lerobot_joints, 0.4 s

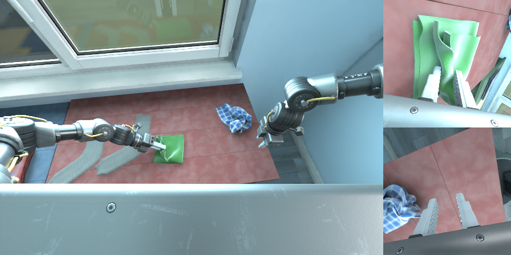R joints 88 43 -125 121 -58 -19 72, 389 -302 922, 0 0 -100, -100 0 0, 32. L joints 51 43 -103 89 -20 14 -57, 402 151 809, -3 -75 -66, -3 -66 75, 22. Torso joints 872. Base. Head 0 61. Camera 115 0 1549, 48 0 -88, 0 -100 0
{"right_j1.pos": 88.0, "right_j2.pos": 43.3, "right_j3.pos": -124.9, "right_j4.pos": 120.6, "right_j5.pos": -58.2, "right_j6.pos": -19.0, "right_j7.pos": 72.1, "right_grip.pos": 29, "left_j1.pos": 50.6, "left_j2.pos": 42.9, "left_j3.pos": -103.2, "left_j4.pos": 89.0, "left_j5.pos": -19.7, "left_j6.pos": 13.6, "left_j7.pos": -57.1, "left_grip.pos": 20, "t1.pos": 871.8, "forward.pos": 0.0, "left.pos": 0.0, "turn_left.pos": 0.0, "pan.pos": 0.0, "tilt.pos": 61.3}

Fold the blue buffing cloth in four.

{"right_j1.pos": 87.9, "right_j2.pos": 43.4, "right_j3.pos": -124.9, "right_j4.pos": 120.5, "right_j5.pos": -58.1, "right_j6.pos": -19.0, "right_j7.pos": 71.9, "right_grip.pos": 29, "left_j1.pos": 57.0, "left_j2.pos": 47.6, "left_j3.pos": -105.0, "left_j4.pos": 96.9, "left_j5.pos": -26.3, "left_j6.pos": 6.6, "left_j7.pos": -53.6, "left_grip.pos": 20, "t1.pos": 872.2, "forward.pos": -0.1, "left.pos": 0.0, "turn_left.pos": 0.0, "pan.pos": 0.0, "tilt.pos": 61.3}
